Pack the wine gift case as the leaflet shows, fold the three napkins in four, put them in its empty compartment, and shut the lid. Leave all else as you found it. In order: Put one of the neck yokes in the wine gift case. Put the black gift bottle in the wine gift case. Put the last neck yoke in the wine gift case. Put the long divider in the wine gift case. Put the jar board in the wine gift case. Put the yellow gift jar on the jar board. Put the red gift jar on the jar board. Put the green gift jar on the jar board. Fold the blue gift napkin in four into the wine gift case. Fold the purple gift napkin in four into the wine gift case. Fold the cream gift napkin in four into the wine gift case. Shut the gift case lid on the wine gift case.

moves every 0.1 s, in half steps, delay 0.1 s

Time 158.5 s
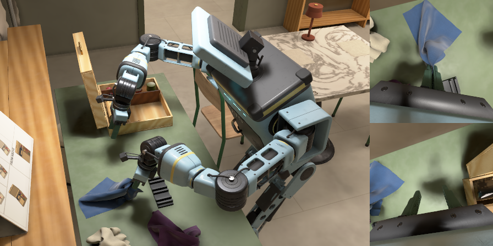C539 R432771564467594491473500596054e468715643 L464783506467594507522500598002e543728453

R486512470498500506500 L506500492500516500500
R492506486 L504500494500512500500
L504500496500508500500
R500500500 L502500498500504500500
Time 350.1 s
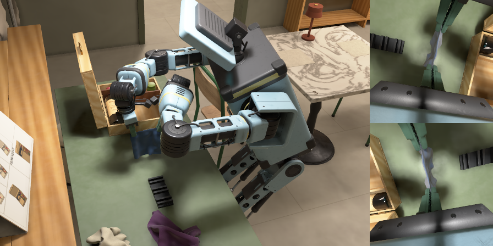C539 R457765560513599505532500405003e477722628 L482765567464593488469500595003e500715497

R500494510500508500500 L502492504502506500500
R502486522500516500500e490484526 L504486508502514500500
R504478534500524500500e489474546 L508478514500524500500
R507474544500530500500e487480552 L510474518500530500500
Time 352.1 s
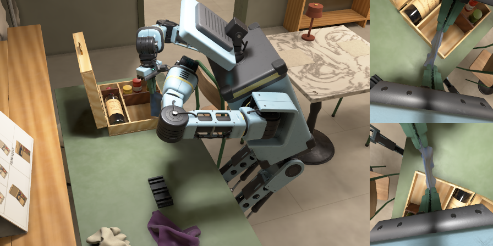C539 R475751619510599490432500427003e488717699 L494751601472593526569500573003e495710512

R545502581502528500500 L527500564500528500500
R547500583502526500500 L527500566500528500500
R547500583500526498500 L527502566500526500500e495498556
R545500579500528498500 L525502564500526500500e497498554
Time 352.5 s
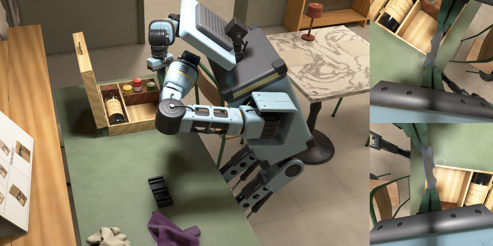C539 R485751637507599488418499443003e504717717 L500751615479593531582500557003e494710525

R539502571502528500500e585496561 L517500560500528500500e499502548
R531504566502526500500 L511504554500528500500e501506544
R521520558502524500500 L503522546500524500500
R515542548500520498500 L497542538500520500500
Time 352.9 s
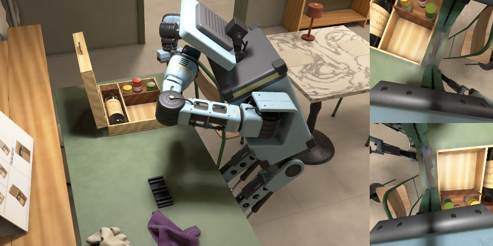C539 R493752652505599487408500461003e522717729 L504753628485593535592500538003e494712535

R506554530500514500500 L494554524500514500500
R500556514502508500500 L494558508500508500500
R498548504502504500500 L494550500
R496532500 L494534496
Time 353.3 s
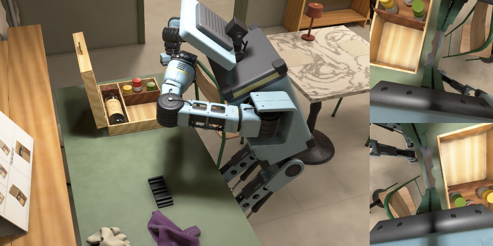C539 R495764658505599487405501470003e529720732 L503764633489593536596500529003e494719537

R498516500 L498520496
hold
hold
hold
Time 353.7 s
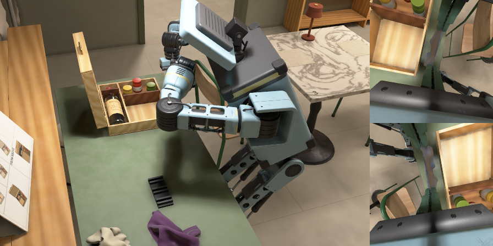C539 R494767658504599487405500470003e529720732 L502767632489593536595500530003e493721537

hold
hold
R492508498 L492508496
R482518496 L482518492
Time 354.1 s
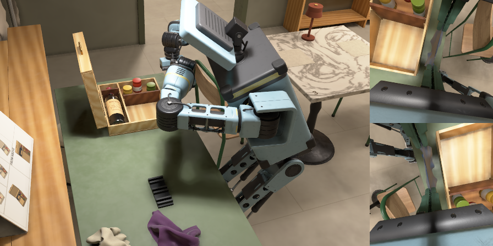C539 R494767658504599487405500470003e529720732 L502767632489593536595500530003e493721536

R470526492 L470526488
R462530489 L462530487
R458528487 L458528485
R458526487500500498500 L456526485500500498500e500510480
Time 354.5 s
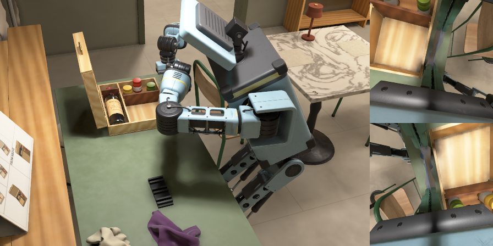C539 R487773655505599487405501470003e522723729 L496773630489593536595500530003e493725533

R454522487 L454522483502500496500
R454520485502500498500 L452520483502500496500
R456522485502500496500 L454522483500500496500
R458524487502500496500 L456526485500500496500
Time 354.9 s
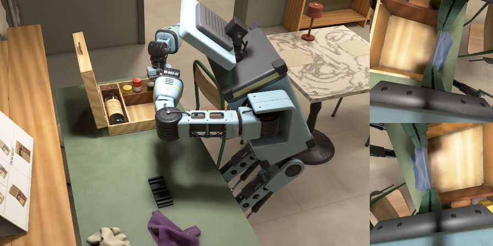C539 R477778652507599488405503470003e513726724 L486778627492593537595497529003e493728529

R460528489502500496500 L458530487502500496500
R462532489 L462534487
R462534489502500498500 L462534485500500498500
R460534489502500498500 L460534485500500496500
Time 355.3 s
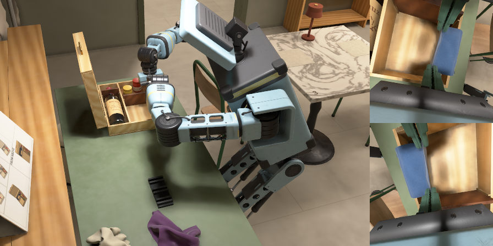C539 R469785650510599489405506470003e506730719 L477785624494592538595494529003e494733527

R458532487500502498500 L458532485
R458530487500502498500 L458530485500500498500
R458526489 L458526485500498498500e502510500
R458522489502500500500e472504472 L458522487e502506502
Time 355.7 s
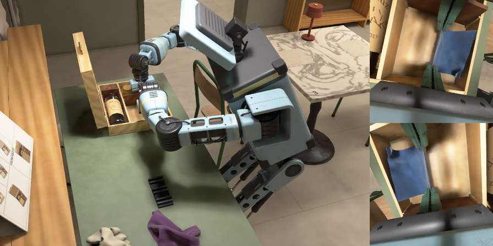C539 R459792647512599489405509470003e500733712 L468792621496592538595492529003e495737527

R460518489 L460516487500500500500e500504504
R464510489 L464512487
R474508492500500500500 L472508490
R480504494 L482504494
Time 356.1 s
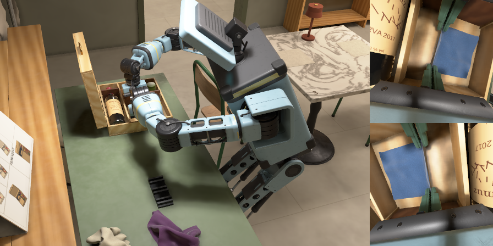C539 R451795644513599489405509470003e495734707 L459795619497592538595491530003e495738529

L490500496
hold
hold
hold
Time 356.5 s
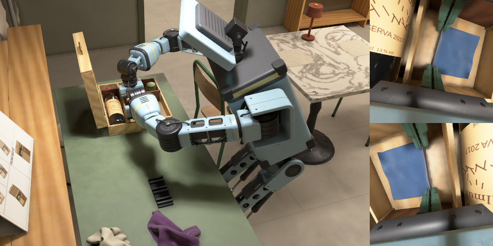C539 R449795643513599489405509470003e494734706 L457796618496592538595491530003e495738529

R498500500500500500510 L500498500500500500510
R498498500500500500517 L498498500500500500517
L498496500
R498496500
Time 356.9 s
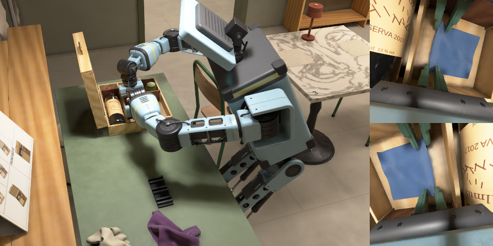C539 R449795644513599489405509470020e494734706 L457795618496592538595491530020e495738529

R498498500 L500498500
hold
hold
R494490498500500502500 L492490498500500502500
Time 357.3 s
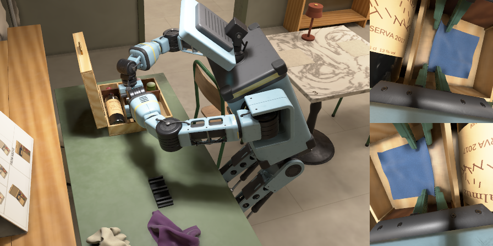C539 R449795644513599489405509470020e494734706 L457795618496592538595491530020e495738529

R488476496498500504500 L486476496498500504500
R488458498498500506500 L488458498498500506500
R492446502498500508500 L494446502498500506500
R498440502498500506500 L500440500498500506500
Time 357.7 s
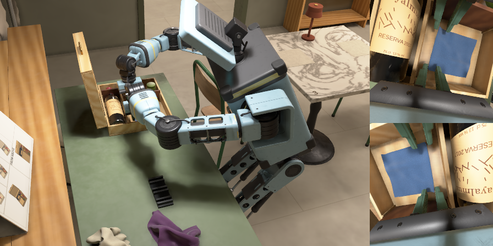C539 R447787643508599488405504470020e494731707 L454787618493593537595496530020e494733528

R504440502498500504500 L506442498498500504500e496460492
R510444502 L512444494
R512446504500500502500 L518444490498500502500
R516454504500500502500 L522452488498500502500
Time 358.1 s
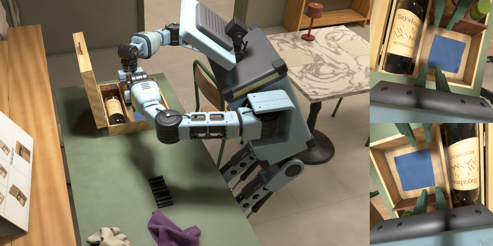C539 R448774644506599487405502470020e495726709 L457774616490593536595498530020e493725526

R518458504 L522460490500500502500
R514470502500500502500 L518470490500500502500
R510480502 L514480494
R506490502 L508490498
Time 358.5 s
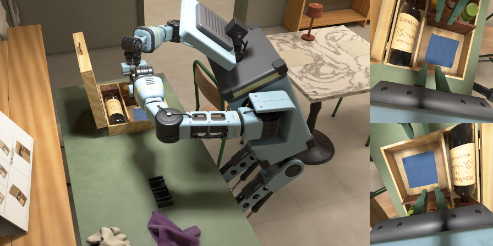C539 R452767644504599487405500470020e497724711 L461767614489593536595500530020e493722522

hold
hold
hold
L508498480498494500500
L517496458496486498503
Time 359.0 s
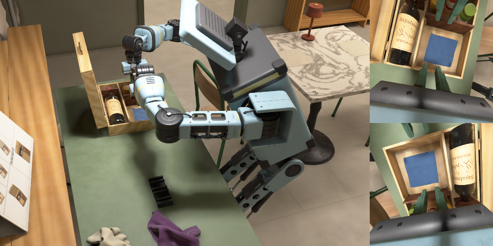C539 R452766645504599487405500470020e497724711 L462767614489593536595500530020e494721520

R500500498 L525492438496478496500e509482440
L531490424496474496500
L535490413494472496500
L539490409492468494500
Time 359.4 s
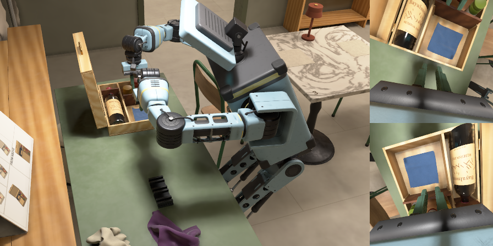C539 R452767644504599487405500470020e497724711 L468765599485594530589499547023e496718506

L539490409494468494500
L539490407494468494503e533480424
L539492405492468494500
L539494407492468494504
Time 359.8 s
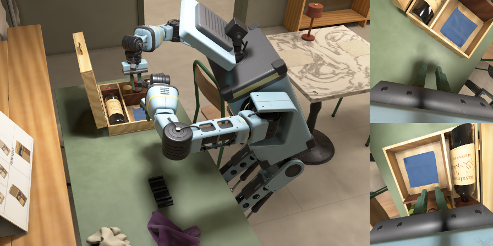C539 R452766644504599487405500470020e497724711 L476763579482596522574499567023e503714489

L537500407494470494500
L535504407496470494505
L535510407496470492500e555502429
L535516405498470492500e563502431
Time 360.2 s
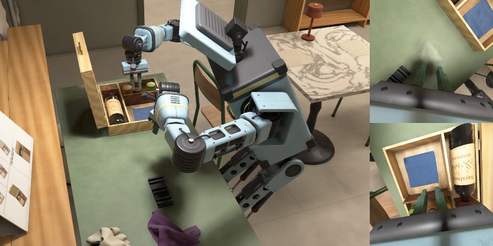C539 R452767644504599487405500470020e497724711 L484763558482597514557499582028e514714474

L535518405498470494500e569506433
L535518407498470494500e573506439
L535518407498470492500
L533518408498470492503
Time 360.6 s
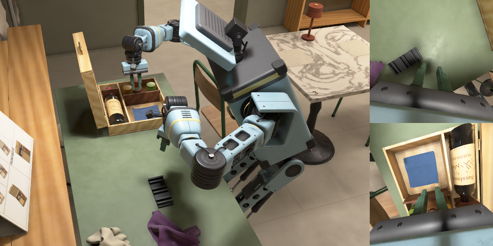C539 R452766644504599487405500470020e497724711 L491766537484598509536498593028e531716459

L535518407496470492500
L535518407496470492500
L535518407498470492500
L533518410498470494500
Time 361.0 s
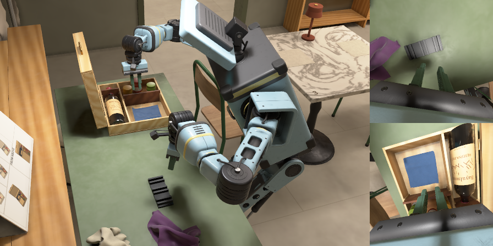C539 R452767644504599487405500470020e497724711 L499771517488599504514498599031e550719449

L535520409496470494500
L535524409498470494500
L535528411498470494500
L535534413500470492500
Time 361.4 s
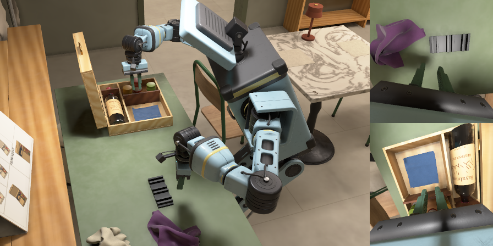C539 R452766644504599487405500470020e497724711 L506775497492600500490499600031e571721445

L533540416500472492500
L533544420500474494500
L531540432502476494500
L525534444502480496500
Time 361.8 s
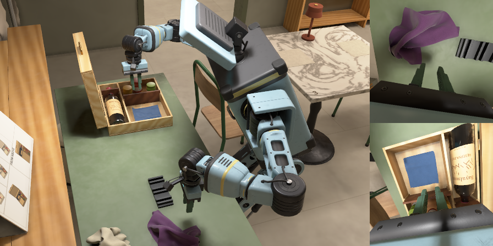C539 R452766644504599487405500470020e497724711 L513784479498600500470500595031e585721446

L517528456500484498500
L514518470500488498500
L508510484
hold
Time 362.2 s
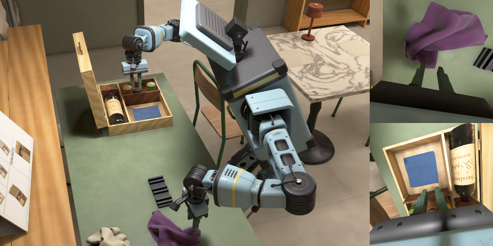C539 R452766644504599487405500470020e497724711 L517790471500600501460499591031e589720446

hold
hold
hold
L500506502
L502514504
